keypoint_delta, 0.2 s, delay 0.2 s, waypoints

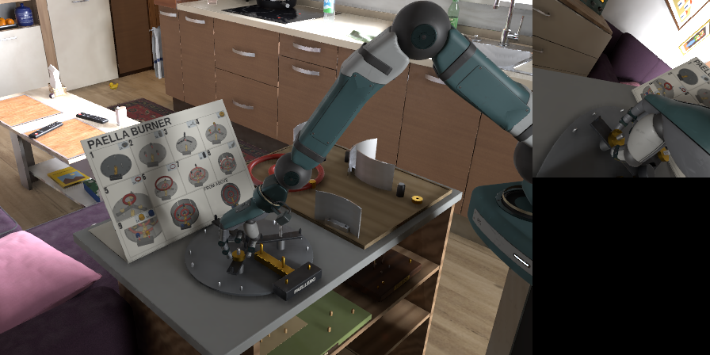R -56 689 958, 0 100 0, -99 0 14, 12, tips 7 28 123, 18 65 125, 6 44 70. Base. Camera 751, 0 46 89, 100 -1 0

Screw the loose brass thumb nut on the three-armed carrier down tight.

R501499503509501498492501501t504495501i502505500m500500499 B500500500
